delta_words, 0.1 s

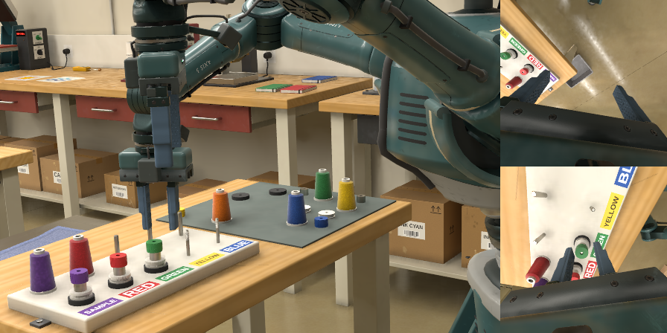R -167 382 1310, 0 100 0, 98 0 -19, 34. L -111 199 1013, 0 100 0, 0 0 -100, 110. Base. Camera 479, -1 22 98, 100 5 0

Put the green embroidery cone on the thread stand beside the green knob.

R right 27 up 4 away 40 ccw 7 open 3 L right 0
